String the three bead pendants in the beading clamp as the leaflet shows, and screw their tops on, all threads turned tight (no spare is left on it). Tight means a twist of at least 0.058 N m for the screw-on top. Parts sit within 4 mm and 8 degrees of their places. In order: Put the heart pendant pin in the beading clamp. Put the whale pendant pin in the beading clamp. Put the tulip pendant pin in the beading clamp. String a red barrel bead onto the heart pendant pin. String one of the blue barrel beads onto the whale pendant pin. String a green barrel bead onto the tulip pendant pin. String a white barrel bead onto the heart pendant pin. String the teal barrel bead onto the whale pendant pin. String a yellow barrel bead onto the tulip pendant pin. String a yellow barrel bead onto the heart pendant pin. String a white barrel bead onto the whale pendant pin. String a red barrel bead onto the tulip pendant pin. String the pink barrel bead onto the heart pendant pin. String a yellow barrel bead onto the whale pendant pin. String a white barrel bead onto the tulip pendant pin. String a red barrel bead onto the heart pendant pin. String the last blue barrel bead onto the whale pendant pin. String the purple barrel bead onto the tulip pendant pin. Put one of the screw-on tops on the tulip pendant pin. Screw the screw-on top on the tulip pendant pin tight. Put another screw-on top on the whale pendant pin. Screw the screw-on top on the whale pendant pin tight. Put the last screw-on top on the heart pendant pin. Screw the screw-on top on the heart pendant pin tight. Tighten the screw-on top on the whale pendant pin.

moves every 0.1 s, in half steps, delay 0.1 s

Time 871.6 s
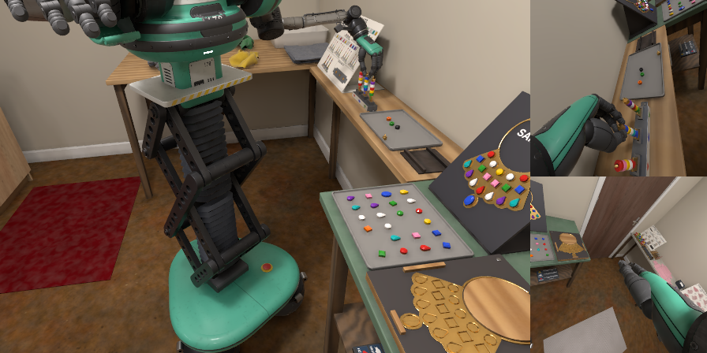C533 R444517354501600500570499428029t555604574i527643597m505653602r482645597l460623585e354499404 L595603581501600499440502580004t516463623i521440626m504448624r487449622l472446610e505553578

L500498500500540500500
L500498500500540500500
L500500500500542500500
L502500499500542500500t498490497m500499501
L502500499503540500500
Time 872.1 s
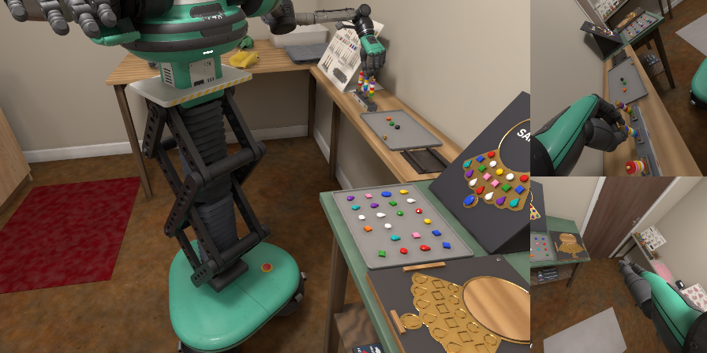C533 R444517354501600500570499428029t555604574i527643597m505653602r482645597l460623585e354499404 L595603581501600498475502597004t518464624i520441626m504449623r487450622l472447610e517549578

L500498500503532500500t496491497i500510496
L500498500500522500500
L500500500500512500500
Lt497491497i499511496
Lt498489496i499512496m501500500
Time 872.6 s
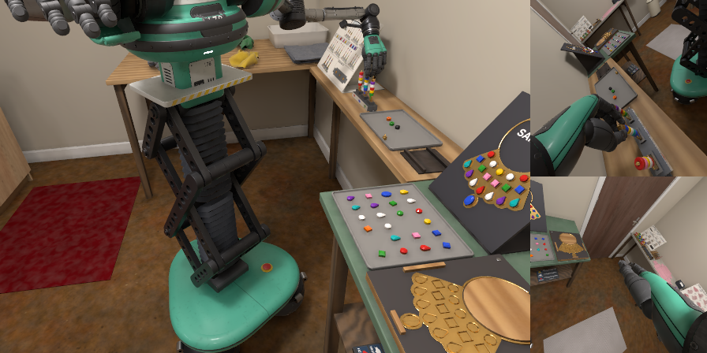C533 R444517354501600500570499428029t555604574i527643597m505653602r482645597l460623585e354499404 L596603581501600499497501600003t516463624i521440626m504449624r487450622l472447610e522546577

Lt498487495i499513495
Lm500501499
hold
Li500514495
hold
hold
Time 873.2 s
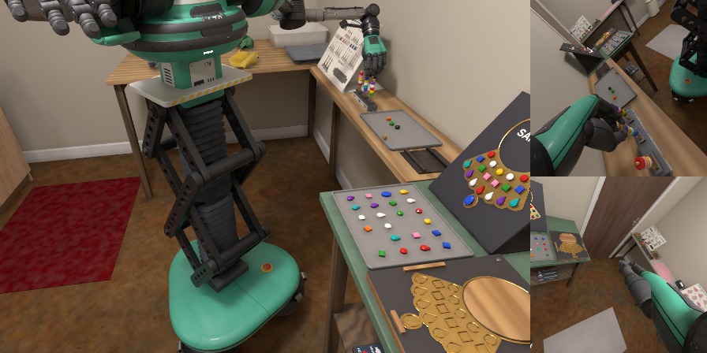C533 R444517354501600500570499428029t555604574i527643597m505653602r482645597l460623585e354499404 L595603581501600499497501600002t516462624i522441626m504450623r487450622l472447610e522546577

Lt497492497i498511496m500499500
Lt497491497
L502498499500502500500t498492497i498510496m501500500
L500498500t499496499i500504499m500501500
L500498503498504501500t501500500i501500500m500501500
Lt500501500i501499500m500499500r500499500l500499500
L500498500500500500500t500501500i500499500m500498500r500497500l500497500
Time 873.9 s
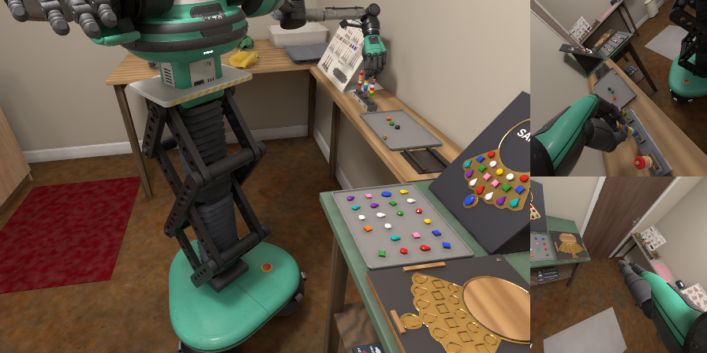C533 R444517354501600500570499428029t555604574i527643597m505653602r482645597l460623585e354499404 L595603581500600498499502600005t516464624i522439626m504449624r487450622l472447610e523546577

Lt500502500i500498500m500497500r500496500l500496500
Lt500504500i500496500m500494500r500494500l500494500
Lt500509500i500493499m500486501r500488500l500489500
Lt499508500i499495499m500488501r501490499l500491500
Lt499505500i499498499r500491500l501493500
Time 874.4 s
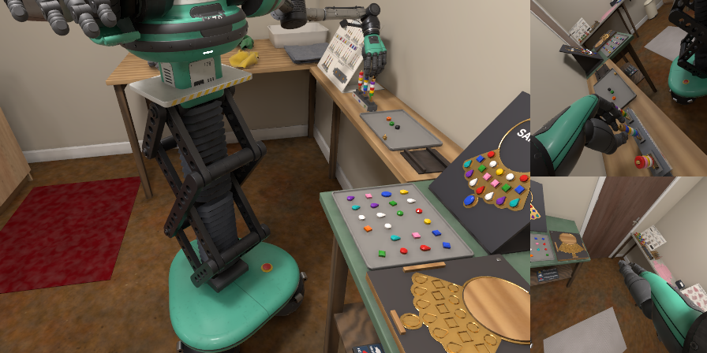C533 R444517354501600500570499428029t555604574i527643597m505653602r482645597l460623585e354499404 L595603581501600498498502600019t516470624i522434625m504439624r487440622l472438610e523546577

Lm500497501r500495500l500495500
Li499501500
hold
hold
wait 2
L500500500500486500500
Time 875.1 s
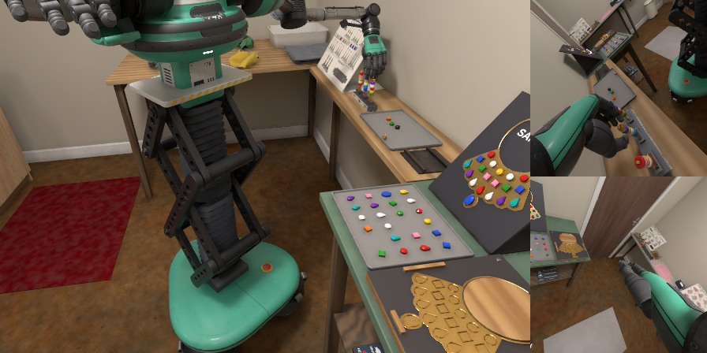C533 R444517354501600500570499428029t555604574i527643597m505653602r482645597l460623585e354499404 L595603581500600498498502600025t515473624i521433625m504433625r487433621l472431610e523546577

L498500501502468499500
L498500501502448499500
L498500501500434500500e429526506
L497500500500428500500
L499498498500426500500
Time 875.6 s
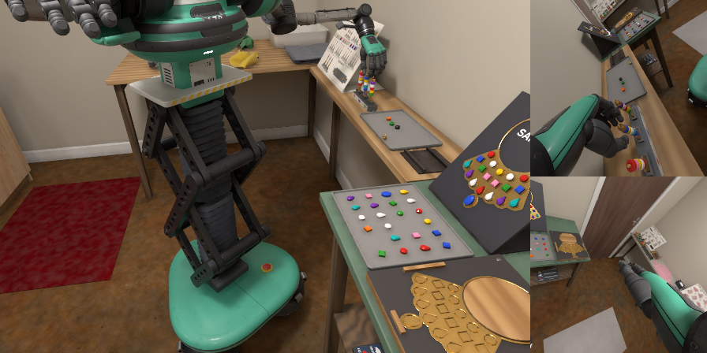C533 R444517354501600500570500428029t555604574i527643597m505653602r482645597l460623585e354499404 L595603582500600500457501590025t515473624i521433625m504433625r487433621l472431610e508552578

L499498498500426500500
L500500500499430498500
L502500499499444498500
L500500497500460500500t500498500i500501500m500503500r500503500l500504500
L499500498500480500500t500496500i500504500m500505500r500505500l500506500
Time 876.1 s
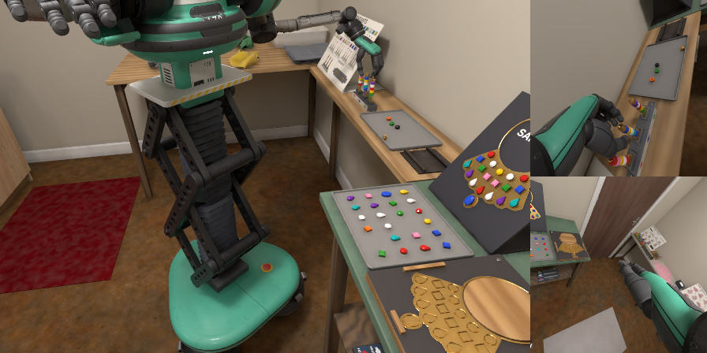C533 R444517354501600500570499428029t555604574i527643597m505653602r482645597l460623585e354499404 L595603582501600499413501549025t515473624i521433625m504433625r487433621l472431610e494557576

Lm500505500
Lt500496500i500504500m500506499r500505500l500506500
L500500500500500500500t500497500i500504500m500506499r500505500l500506500
L500500500t500497500i500504500m500505500r500505500l500506500
Lt500497500i500504500m500504500r500505500l501506500
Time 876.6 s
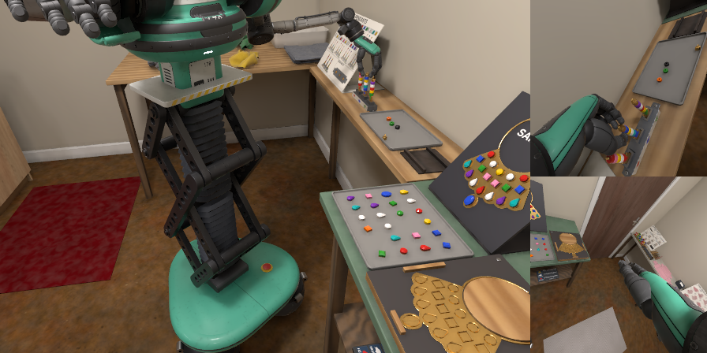C533 R444517354501600500570499428029t555604574i527643597m505653602r482645597l460623585e354499404 L595603582501600500410501544013t515468624i521439625m504442625r487441622l472441610e493557576

Lt500496500i500504500m500504500r500505500l501506500
Lt500498500i500499500m500505500r500505500
Lt500501500i500499500r500505500
L500500500500508500500t500496499i500503499m500499500r500503500l500500499
L500500500500516500500t501489497i500508498m500500499
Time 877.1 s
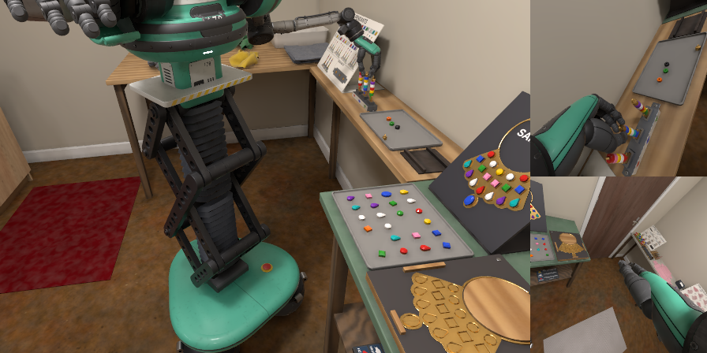C533 R444517354501600500570499428029t555604574i527643597m505653602r482645597l460623585e354499404 L595603582501600500411501545008t515467624i521440626m504448625r487448622l473447610e493557576

L500500500500528500500t502482494i500511497m501502498
L503500500500538500500
L503500500500540500500t501487496r500501500l500501500
L502500499500542500500t500492498m500501500
L500500500500542500500
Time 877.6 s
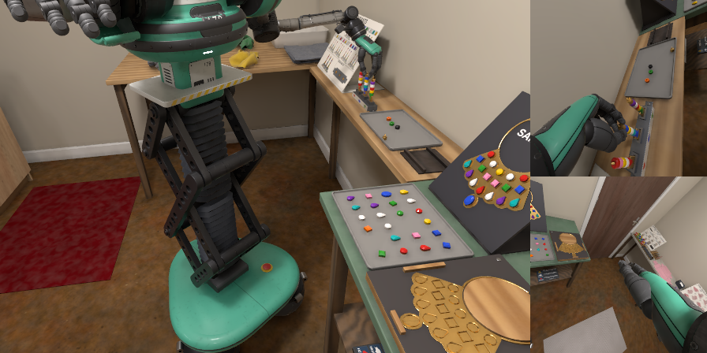C533 R444517354501600500570499428029t555604574i527643597m505653602r482645597l460623585e354499404 L595603582501600500428501570004t516463624i522440626m505448624r487449622l473447609e501555577

L503500500500542500500t500491497
L502500499500540503500t500489496i499512496m500501500r500501500l500501500
L502500499501540502500t500488496
L500498500500542500500
L500498500500542500500i498513496
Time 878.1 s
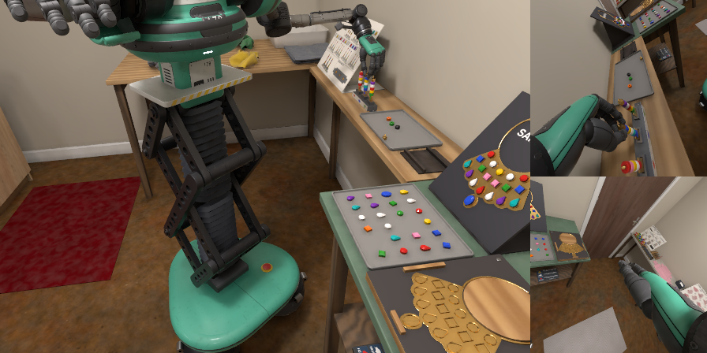C533 R444517354501600500570499428029t555604574i527643597m505653602r482645597l460623585e354499404 L595603581501600499461501592003t517463624i522440626m504450624r487450622l473449609e512551578

L502500499500542500500e543474500
L502500499500540500500t498488496i498514495
L500498500500532500500
L500500500500522500500t497487495i499515494
L500500500i499516494
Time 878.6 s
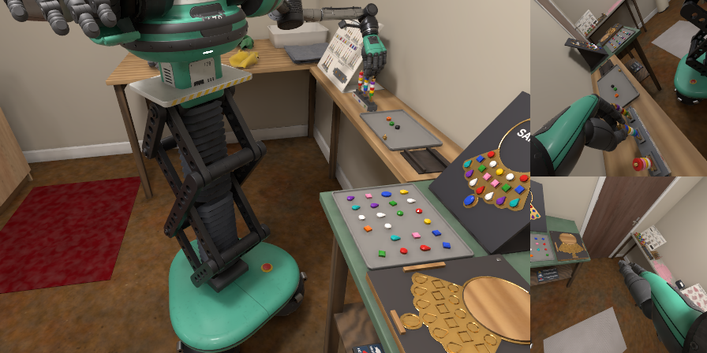C533 R444517354501600500570499428029t555604574i527643597m505653602r482645597l460623585e354499404 L596603581501600499494501600002t518462624i521440626m504451624r487451622l473449609e522546577

Lt497486495m500498501
hold
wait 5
Lt496487495
L501498502501502502500t498493497i500509497
Lt500499500i500501500m500499500
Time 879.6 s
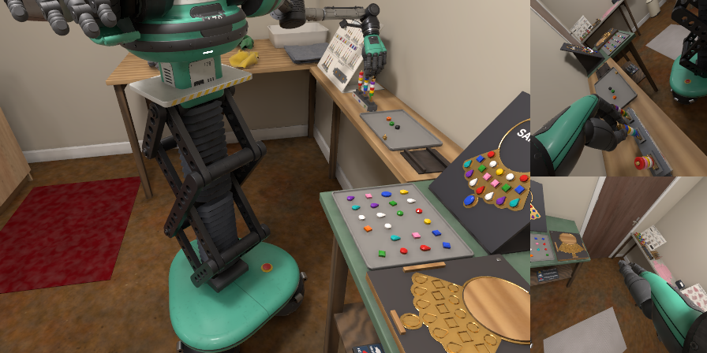C533 R444517354501600500570499428029t555604574i527643597m505653602r482645597l460623585e354499404 L596603581501600499496501600002t516462624i521440626m504451624r487451622l473449609e522545577

L501498502500502500500t501501500i500499500r500499500l500499500
Lt500502500i500499500m500498500r500498500l500498500
Li500499499m500497500r500497500l500497500
Lt500502500i500498499m500496500r500496500l500496500
L500500500t499508500i499494499m500487501r500493499l500488500
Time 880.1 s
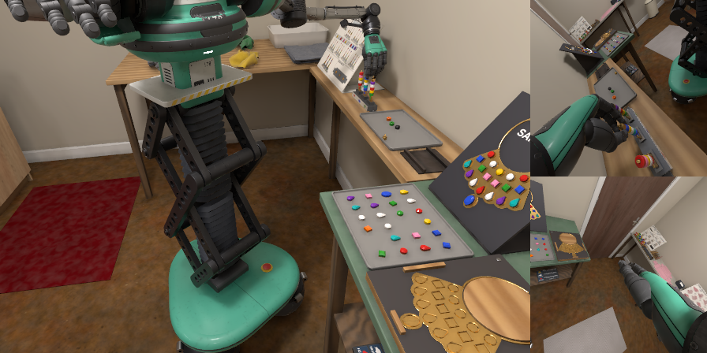C533 R444517354501600500570499428029t555604574i527643597m505653602r482645597l460623585e354499404 L596603582500600499498501600007t517465624i521437626m504448623r487448622l473446609e523545577

Lt499509500i500494499m500486501r500488500
Lt499507500i500497499m500489501r500491500
Lt499503500i500501500m500495501r500490501l500493500
hold
hold
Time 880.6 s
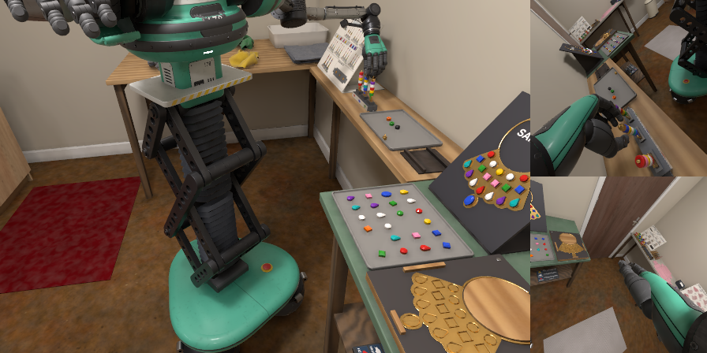C533 R444517354501600500570499428029t555604574i527643597m505653602r482645597l460623585e354499404 L596603582500600499498501600025t516473624i521432625m504434625r487435622l473433609e523545577

Lm500499500r500499500
hold
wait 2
L498500501500486500500
L498500501500468500500
L496498501500450500500
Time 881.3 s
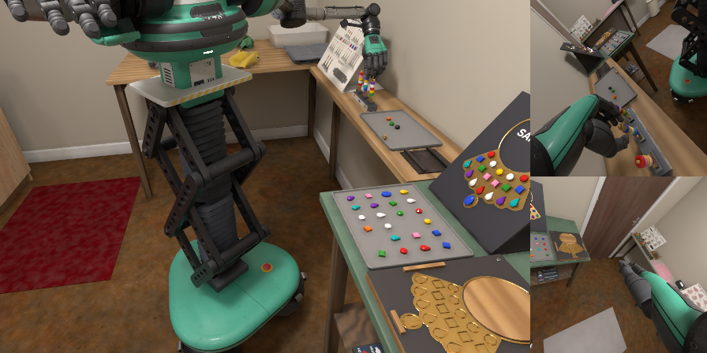C533 R444517354501600500570500428029t555604574i527643597m505653602r482645597l460623585e354499404 L596603582500600499490501600025t515473624i520433625m504433625r487433622l473431609e519547578

L496498501502434499500
L497500500502428499500
L499500498500426500500e426524501
L499500498499426498500
L499498498499430498500
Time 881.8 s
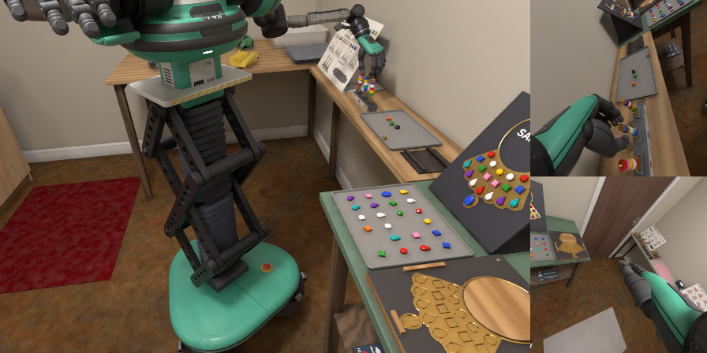C533 R444517354501600500570500428029t555604574i527643597m505653602r482645597l460623585e354499404 L595603582500600500433500575025t515473624i520433625m504433625r487433622l473431609e500554578

L500498497499444498500
L500500497500462500500t500498500i501503500m500502500r500504500l500502500
L500502500500482500500t500496500i501505500m500505500r500506500l500505500
Li500505500
Lt500497500i500506500m500505500r500506500l500504500
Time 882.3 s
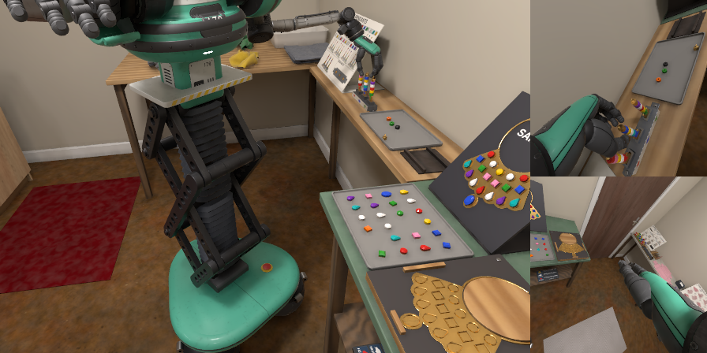C533 R444517354501600500570499428029t555604574i527643597m505653602r482645597l460623585e354499403 L595603582501600500411501545020t515471624i521437626m504436625r487437622l472434609e493556577

L500500500500498500500t500497500i500506500m500505500r500506500l500504500
Li500506500m500505500r500506500l500504500
Lt500497500i500506500m500505500r500506500l500504500
Lt500501500i500501499m500505500r500506500l500504500
Li500500499m500505500l500504500
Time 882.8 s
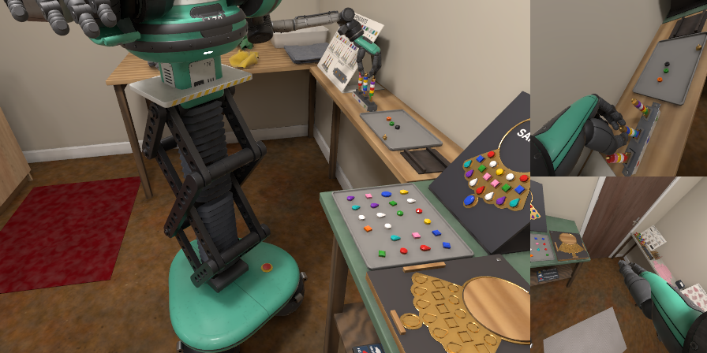C533 R444517354501600500570499428029t555604574i527643597m505653602r482645597l460623585e354499404 L595603582501600500410501544011t515469624i521443626m504443625r487445622l472440609e493556577

L500500500t500499500i500494499m500495500r500492499l500496500
Lt500504500i500489499m500488500r501489499l499489500
Lr501490500
Li500495500r500491500l500493500
Lm500497500l501498500
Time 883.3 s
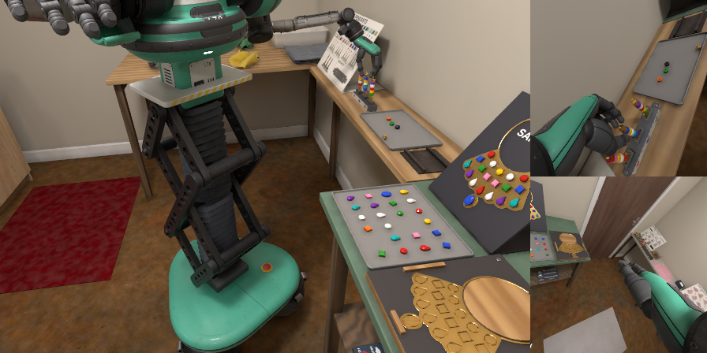C533 R444517354501600500570499428029t555604574i527643597m505653602r482645597l460623585e354499404 L595603582501600500410501544024t515473624i521433625m504435625r488438621l471432609e493556577

hold
hold
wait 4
Lt500497500i500501500m500503500r500502500l500503500
Lt500494500i500504500m500505500r500504500l500505500
Lm500505500r500504500
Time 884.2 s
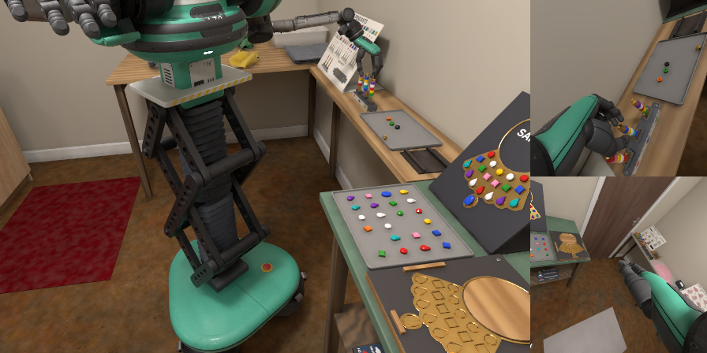C533 R444517354501600500570499428029t555604574i527643597m505653602r482645597l460623585e354499404 L595603582501600500410501544022t515471624i521434625m504435625r487434621l472433609e493556577

Lt500495500i500504500m500505500r500504500l500505500
Lt500496500i500504500m500505500r500504500l500505500
Lt500496500i500504500m500505500r500504500l500505500
Lt499496500i500504500m500505500r500504500l500505500
Lt499500500i499500500m500505500r500504500l500505500
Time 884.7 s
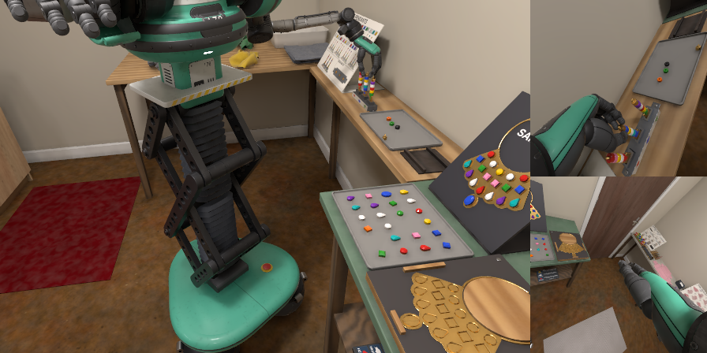C533 R444517354501600500570499428029t555604574i527643597m505653602r482645597l460623585e354499404 L595603582501600500410501544009t515465625i521440625m504443625r487440621l472441609e493556577

Li500499500m500505500r500504500l500505500
Lt500499500i500501500m500503500r500505500
Lt501491498i500504499m500500499r500505500
Lt501488496i500506498m500501498
Lt501491497
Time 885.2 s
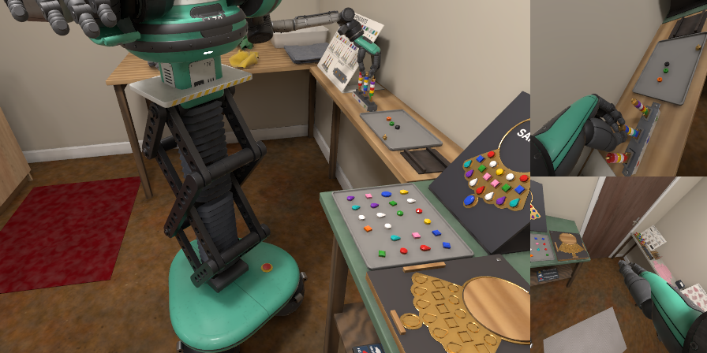C533 R444517354501600500570499428029t555604574i527643597m505653602r482645597l460623585e354499404 L595603582501600500410501544006t515463624i521439626m504446625r487447621l472446609e493556577

Lt501493498i499507498m500502499r500502500l500501500
Lt501493498i499509498r500501500
Lt501490497m500502499
Lt502489496
L500500500500502500500i499509497m500501500
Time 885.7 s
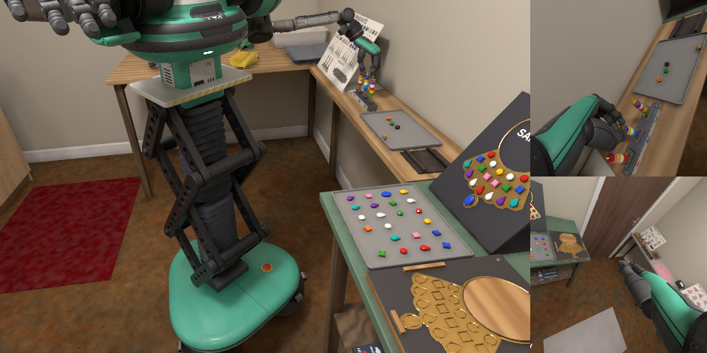C533 R444517354501600500570499428029t555604574i527643597m505653602r482645597l460623585e354499404 L595603582501600500410501544004t514463624i521440626m504447624r487449621l472447609e493556577

L500500500498508501500t502489497
L498500501498516501500
L500500503500528500500
L501500502500538500500
L503500500500540500500
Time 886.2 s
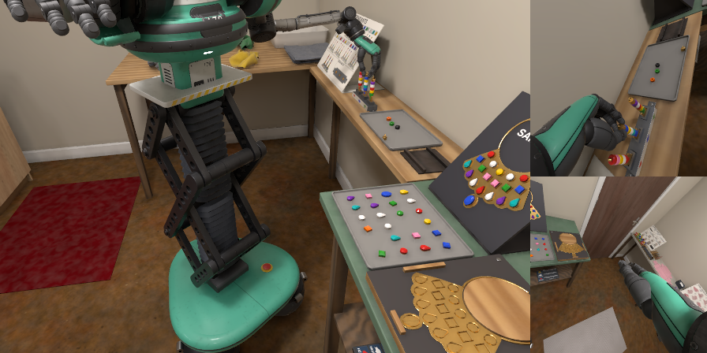C533 R444517354501600500570499428029t555604574i527643597m505653602r482645597l460623585e354499404 L595603582500600499421501561004t516462624i521439626m504448624r487449621l472447609e497555578

L500500500500542500500
L500500500500542500500
L503500500500542500500t498489496i500511496m500499500
L503500500500540500500
L502500499500540500500
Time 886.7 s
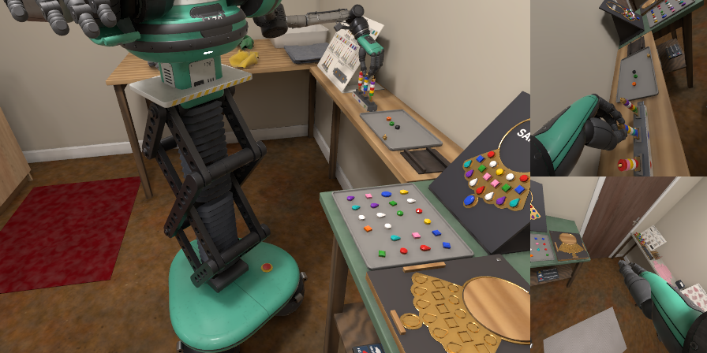C533 R444517354501600500570499428029t555604574i527643597m505653602r482645597l460623585e354499403 L595603582501600499450501587003t516462624i521439626m504449624r487449621l472447609e508552578

L502498499500542500500
L502498499500542500500
L503498500500542500500t497491497m500498501
L502498499501540502500
L500500500501532502500i499512496
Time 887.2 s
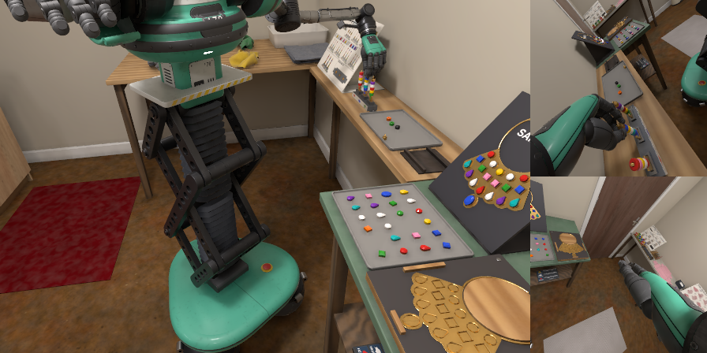C533 R444517354501600500570499428029t555604574i527643597m505653602r482645597l460623585e354499404 L596603582501600499487501599003t515461624i522439626m504448624r487449621l472447609e519547578

L500500500500522500500
hold
hold
Lt498490496i498513496m500499501
Lt498488495i498514495
Lt499486495m500500501
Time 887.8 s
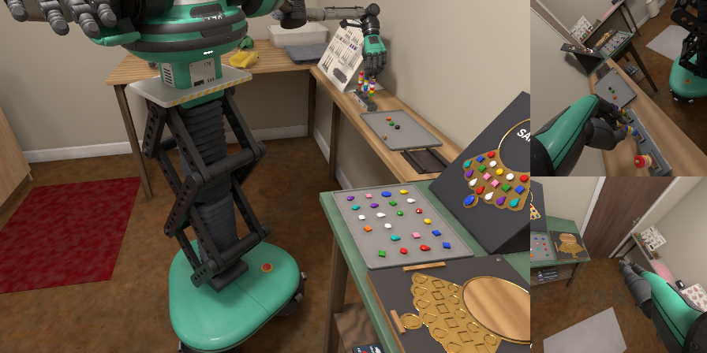C533 R444517354501600500570499428029t555604574i527643597m505653602r482645597l460623585e354499404 L596603582500600498497502600002t515461624i521439626m504448624r487449621l472447609e522546577

Li499515495
L500500500500502500500
Lt498490496i499514495m500498500
Lt497492497i499513496m500498501
hold
Lt498490496i499514495
Lt499491497i500511496
L500500503t500497499i500504499m500499500
